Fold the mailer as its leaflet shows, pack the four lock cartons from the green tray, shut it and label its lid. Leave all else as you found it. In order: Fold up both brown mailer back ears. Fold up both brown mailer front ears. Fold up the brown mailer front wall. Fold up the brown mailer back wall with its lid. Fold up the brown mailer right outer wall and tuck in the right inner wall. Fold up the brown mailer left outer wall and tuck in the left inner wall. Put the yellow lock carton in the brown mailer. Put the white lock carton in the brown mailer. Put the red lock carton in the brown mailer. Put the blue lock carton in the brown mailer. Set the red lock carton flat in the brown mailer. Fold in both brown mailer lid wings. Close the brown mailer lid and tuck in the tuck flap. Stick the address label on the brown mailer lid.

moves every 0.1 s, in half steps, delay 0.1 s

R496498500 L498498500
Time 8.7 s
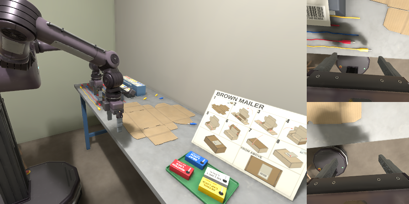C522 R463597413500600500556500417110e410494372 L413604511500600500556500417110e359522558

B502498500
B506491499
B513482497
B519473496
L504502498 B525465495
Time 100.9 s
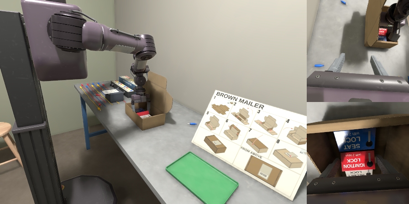C522 R491618486510598483585501553097e493510435 L492581545531579447415498448068e402497554

hold
hold
R498498500500500500484
hold
hold
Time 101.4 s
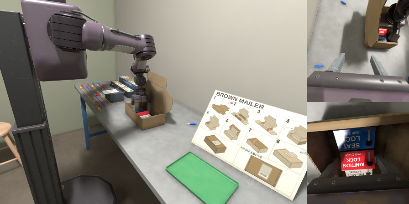C522 R491618486510598483585501553097e492510435 L492581544530579447415498448068e402497554

hold
hold
R500492496502500500500
R500486496506500504500
R498486498521500513500
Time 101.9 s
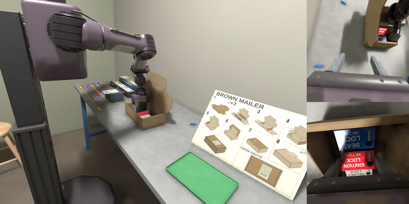C522 R491617486509598484585500553084e493510435 L492581544530579447415498448068e402497554

R498490498535500522500
R500496496544500528500
R498502498546500530500
R498512500539500524500
R498522498531500518500
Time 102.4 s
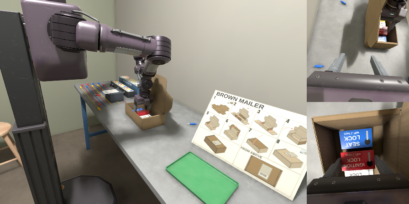C522 R491616486488597519585500553084e507511411 L493580544530580448415498448068e402497554

R498524496517500511507e504522472
R500522494504500504512
R500516496
R498512498
hold
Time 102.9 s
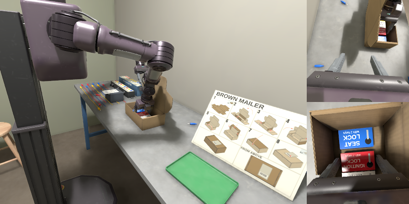C522 R491621486482594529585501553096e509515402 L492581544530579447415498448068e402497554

R498496496
R498490496
R500484496500500498500
R502464496492500492500
R502446496483502489500
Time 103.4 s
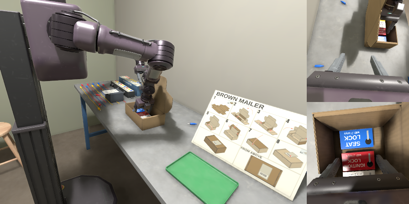C522 R491618486483595527585500553096e509514402 L492580544530579448415498448068e402497554

R500460498488500493500
R500486496
R500498496
hold
hold
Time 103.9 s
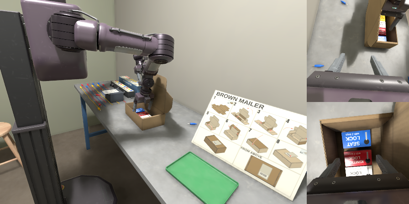C522 R491612486487597521585500553096e509509406 L492581544530579447415498448068e402497554

hold
hold
R498500496
hold
hold
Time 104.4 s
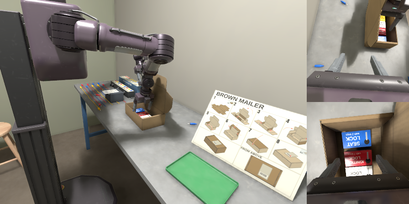C522 R491612486487597521585500553096e509509406 L492581544530579447415498448068e402497554

hold
R502456492479502487491 L501498486
R507418480465502478483e482432569 L503496476
R521426453481508491500 L501496474498500498500
R538454418504516508475 L501496476
R550468395519520519500 L505496480
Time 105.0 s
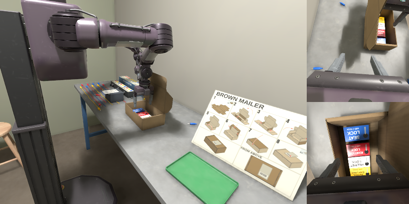C522 R493600481496600506586501550093e509499410 L493580541531579447415498448068e401498554

R554474393525520521490 L505496486
R551478397527518521500e493500334
R547476403527516521500
R553470415531506520500
R564466426539494518500
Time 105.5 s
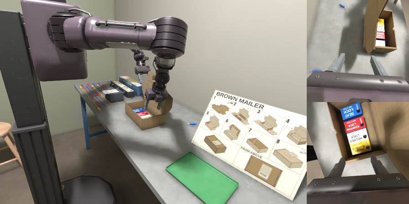C522 R507593453481593530593508535068e510499364 L494580538531579447415498448068e401498554

R575464442545482512500
R582464460542478508500
R586468505524482503500
R589476551506488498500
R586478577496494494500e547482620
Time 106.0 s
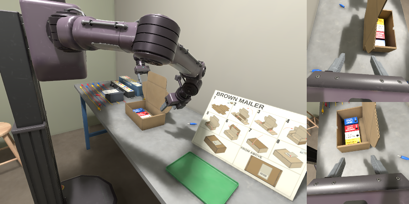C522 R529584441465575556587503550068e504500349 L494580538531579447415498448068e401498554

R578482576492496492500e537480624
R547486548494498494500
hold
hold
hold
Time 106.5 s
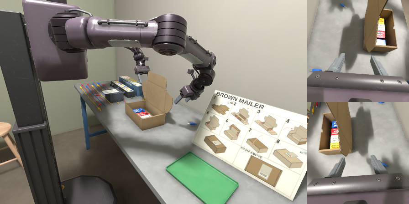C522 R545580456466579551585502553068e512497371 L494580540531579447415498448068e400498555

hold
hold
R498500502 L498500502
R498500502 L496498500
hold
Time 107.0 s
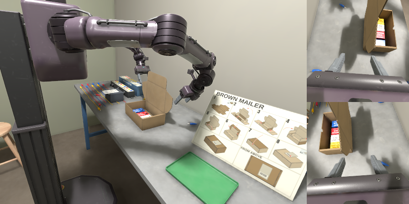C522 R545580456466579552585502553068e512497371 L494580539531579447415498448068e401498554

L496498498
hold
hold
R492498506500500498500 L505498490500500498500
R487498515502500496500 L511496479502500498500
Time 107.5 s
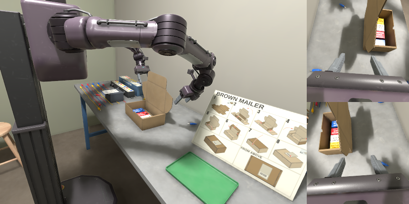C522 R545580456466579552585502553068e512497372 L493580539531579447415498448068e400498555

R485498517 L511498475
R485498515 L509498477
R489498511 L505498484
R486498507502500502500 L501498486498500498500
R482498505 L495498484496500496500
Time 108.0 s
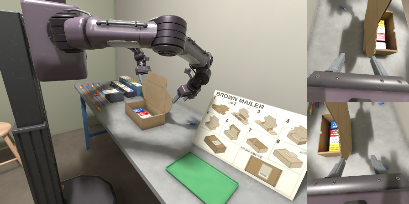C522 R543580459468579552585500553068e512498371 L496580535531579448415499448068e402499554

R476498501506500504500 L491498478496500496500
R468498500508502504500 L485498473494498494500
R462498498508502506500 L482498467492498494500
R452498503510500505500 L482498457490498493500
R448498509512500507500 L483498449488498493500
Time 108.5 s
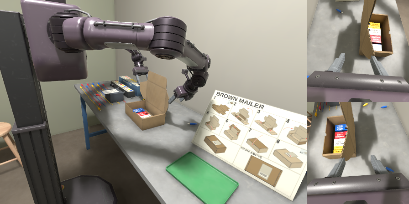C522 R536580457465575555585500553069e510499366 L491580530534576444414500448069e396500556

R449502517512502507500 L491500446488498493500
R451502525512502507500 L501502448490498493500
R458502534512502507500 L511502451490500493500
R468502540510502507482 L520500455488500493481e516512497
R476500539504500508500 L524498461490498497500
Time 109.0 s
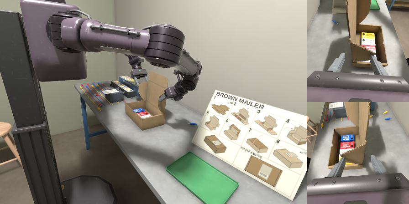C522 R524580464460567563585500553068e509504360 L492580516538567436414500448068e391505556

R482498535500500506462 L522498467494498502462
R490498531500502504500 L519498477
R497498522500502502460 L517498489500500500460
R499498516500500500466 L516498493500500498460
R497498512500500500475 L510498495500500500465
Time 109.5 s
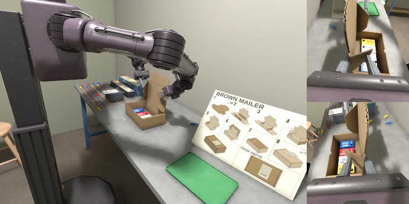C522 R522581472458564564585504552026e510507365 L498580510538564434415497448036e397507555

R496498508 L506498498
R496498504 L502498498500500500492
R498498502 L500498496
R500498504502500498514 L500498496500500498513
R498498502
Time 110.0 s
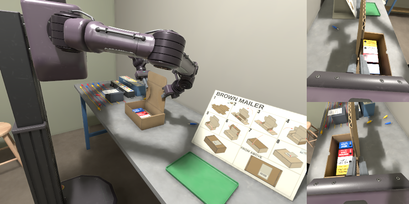C522 R522581473458564564585504552007e511507367 L499580510538565434415497448007e399507555

R496498498500500500533 L496498496500500500533
R496498494 L492498496
R498498492 L490498501
R501496482e502492496 L484496509
R508492470500500500470e495484488 L479496517500500500485
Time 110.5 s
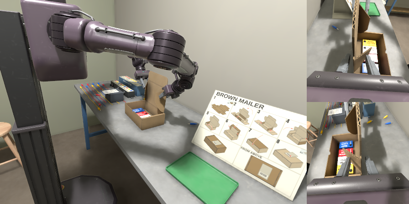C522 R522580472458564564585503553040e510507367 L498580510538565434415497448040e398507555

R533480446500500494500 L470498534500500498500
R557466435497500490460 L466500546502500496477
R559442473485500485500 L472508546506502500500
R545424524469498480500 L484516541512502505480
R513424563459498476500 L502524532517504513500
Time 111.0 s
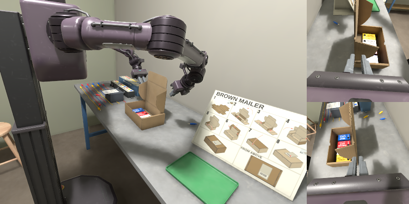C522 R534570463464573559585500552000e509499362 L491581520538567436414499448011e392505556

R480440579457500474500 L515528519519504519491
R450456581459500474500 L523528509521504521500
R432468578461500474500e481440631 L524526505521504521500
R424474576461500474500e464444646 L522526503521506521500
R428478570465500478500e450456649 L520524503521504519500
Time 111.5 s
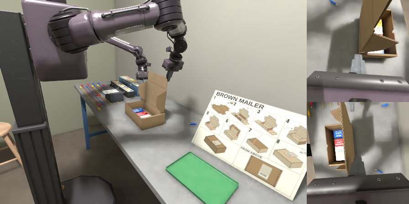C522 R525557484484596525585500553000e510480392 L497589525522583448413493451000e407502553

R456488542479500487500 L512514503513502511500
R485496513
R500498496500500500500 L500498496502500500500
R500498492
R496498494500500500500 L500500492
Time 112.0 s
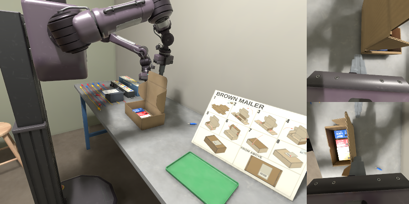C522 R517555492492599512585500553000e503474412 L499592526516588455413491452000e417500548

R488498493 L505508482504500502500
R473498485e501492486 L512518469508500506500
R454500468e504484468 L518520461510500505500e545502474
R435506453e512492457 L518520459512500505500
R419516444e515502453 L518518457512500505500
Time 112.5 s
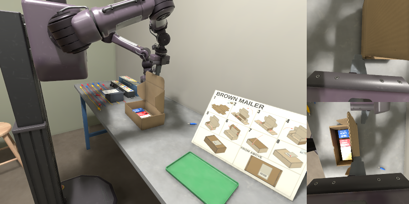C522 R510555488493599512585500553000e503472407 L503596520512591460413491452000e422501545

R411530441 L514520459510498507500
R411546443 L516520463510498505500
R413560445 L516522463510500505500
R419576448 L516522461508500506500
R425588452e512544503 L516520461508500504500
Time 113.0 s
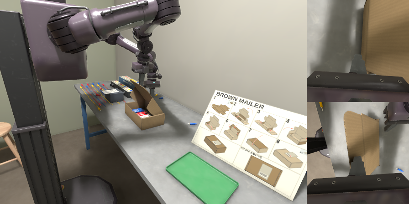C522 R486568473493599512585500552000e508476396 L507602509507595470414490450000e433503537

R436600459e511550513 L516520461506500502500
R446608467e513572515 L516520461504500502500
R461614476e509580520 L516520459
R473610483e503574522 L516518459
R483584489e501554518 L516518459
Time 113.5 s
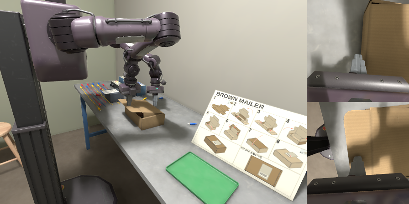C522 R472597464492599512585500553000e511493399 L513608498505596473414490450000e441507527

R488554493e499532512 L514518461
R498534498 L500512472
R504524502 L487506487
R513520509
R517520511500500500500 L496500500
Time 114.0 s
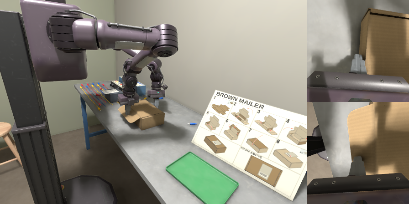C522 R471609463493599512585500553000e511502402 L514611491505596473414491450000e444510522

R525514517504500496500
R529504518507502490500
R525486517509502487500
R519466515509502485500
R517454515509504485500
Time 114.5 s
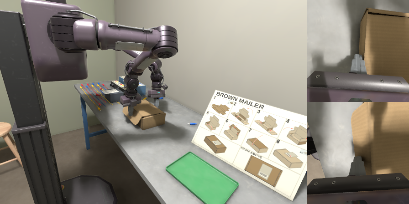C522 R476610466498599515585494552000e511503402 L515612492505596474414491450000e444510522

R517450515509504485500
R519450515509502485500e500468496
R521454515509502485500e500470494
R521464515509502487500e500476494
R519478513508502492500
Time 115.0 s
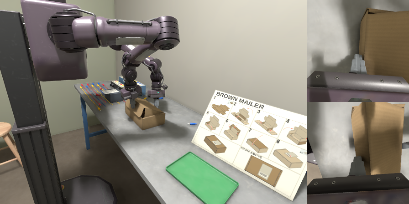C522 R479598469510597522585480549000e511495401 L514612492505596474414491450000e444510522

R517492511504502494500
R513506509
R504518504
R498526500
R494530496
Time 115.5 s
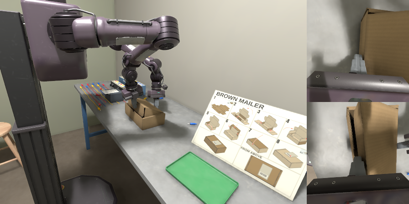C522 R481600470513596524584477549000e511495401 L514612492505596474414491450000e444510522

R490524495
R481484489498498504500 L496496496
R475442485495498510500e501464486 L498490504500500502510
R496424496491498513500e501450480 L496462536504500504500
R523434515491498513500e499460484 L486436569510500503521
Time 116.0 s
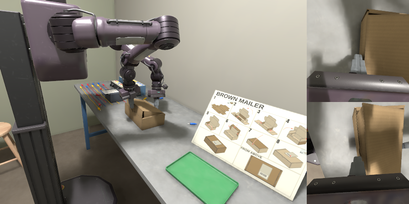C522 R477596467507597521585483550000e511495401 L514610493504596474414490450000e444510522

R539476526493498510500 L458442572512502495500e457468564
R540522528494498508500 L429462558513506485527e417488595
R523544519 L410478547513508475500e386508606
R500546504 L402488539510508467500
R492544494e501524510 L394494532508510464500
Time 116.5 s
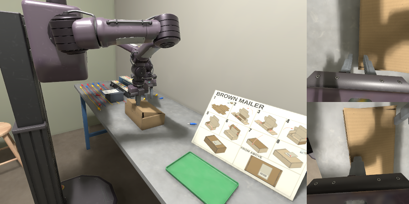C522 R485597472500599516585492552000e511494400 L499599510516598485412507453028e426503542

R492540494502500500510 L391496526506512460500
R496534494500500500506 L389502520502512458500
R498522496 L389504516500512458500
R500492494500500500514 L390502512496510458500
R503452486 L388504504490508456500
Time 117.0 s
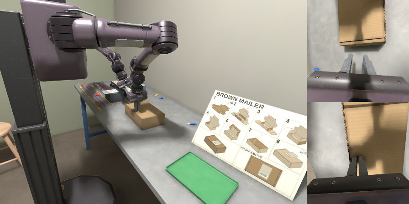C522 R484605472500599516585492552003e511499402 L469599516551585484418543463028e377505557

R516432469502502500524 L388504502490504455500
R525440445e505458438 L388506504492496456500
R532452430500500500522 L389508516500488462500
R538458428 L388508532512478471500
R536460428500500500512 L390508548525472479500
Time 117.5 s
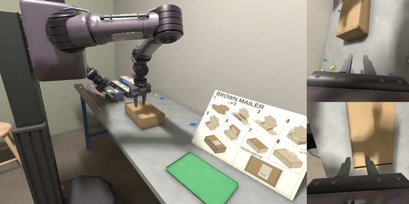C522 R490590459500599517585491551038e512490387 L438601520579559484441569458028e338501544

R536460428 L393506558533470484500
R534460428 L395504566539470488500
R534460428e473484413 L398502570544470492500e550530537
R525470443 L423500552534478494500
R513486473 L457502528520486495500
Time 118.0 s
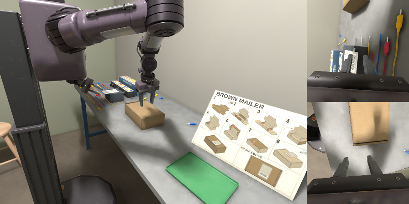C522 R500580440500598517585491551050e508485361 L410602536585548523459586471028e337499542

hold
R500500500
L502500498
hold
hold
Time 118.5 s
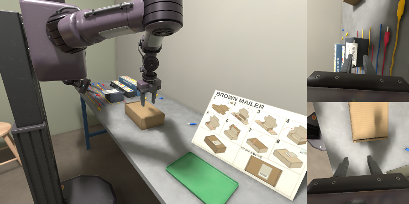C522 R501579439500599517585491551050e506485358 L407602539584545529462589474028e341503545

R500498494 L502498494
hold
R500498496
hold
hold
L513512511
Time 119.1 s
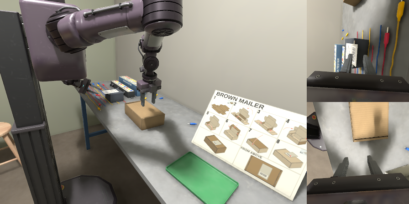C522 R501579438500599517585491551050e506485357 L407602538584545529462589474028e341503546

L527522527498500500500
L536516532
L538504528500498500472
L525494517
L510486505
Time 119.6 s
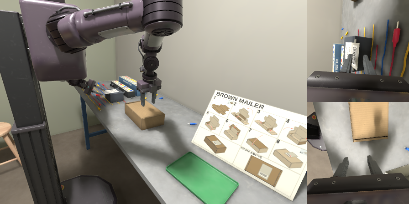C522 R501579438500599517585491551050e506485357 L414605545584545529462588473028e343505546

L500486500
L498490498
L502494500
L502498498e502496502
Re500498502 L500500498e504496502
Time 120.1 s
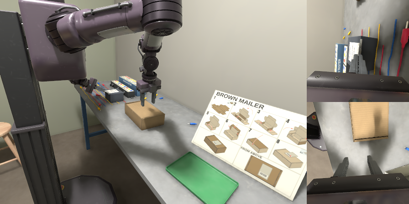C522 R501578438500599517585491551050e506485357 L416602546584545530463589473000e341502545

L500496498e498494500
L502482498e487478491
L506458502e479456485
L517426509498500502500e464418470
L529406508496500504500e457400454
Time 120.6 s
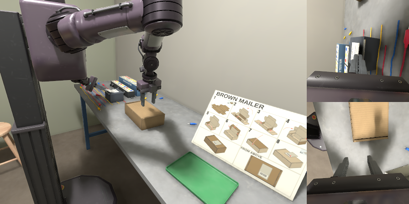C522 R501579438500599517585491551050e506485357 L416598546584545529462588473000e339497544

L555422483496504498500e476448469
L580454454495506490500
L593478439497504484500
L596492433499504482500
L594500429499504486500
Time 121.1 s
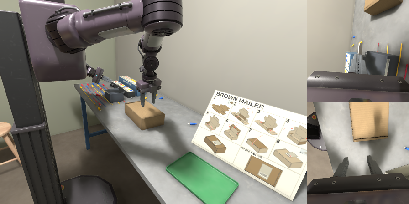C522 R501579438500599517585491551050e506485357 L434581539587542525465589471000e336491541

L592500423498504492500
L588498417
L588498415498502502500
L586498415496502508500e589584513
L581498413495502512500e598578505
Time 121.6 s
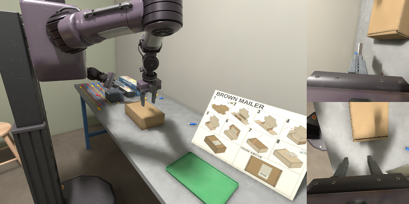C522 R501579438500599517585491551050e506485357 L460582518590538522470590470000e354517550

L579498412495502516500e604572496
L577498412495500520500
L568498420493500522500
L556498427493502522500
L549496435495502520500
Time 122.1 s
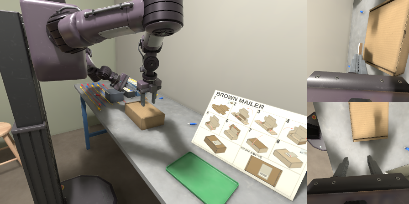C522 R501579438500599517585491551050e506485357 L482581495583553519455583466000e381536548

L543496444495500518500
L537498452493500518500
L536498454493502520500
L526500467497502516500
L513498485498500508500
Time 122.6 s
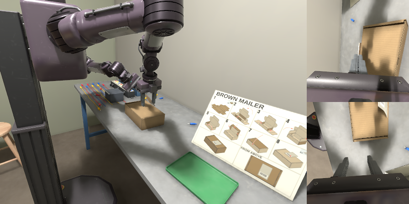C522 R501579438500599517585491551050e506485357 L495581480571569515440570462000e388558530

hold
hold
hold
hold
hold
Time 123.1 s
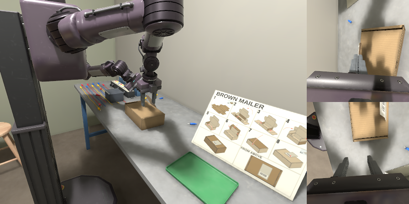C522 R501579438500599517585491551050e506485357 L497581478569571514438568461000e389562524

L496498500
L494498500
hold
hold
hold
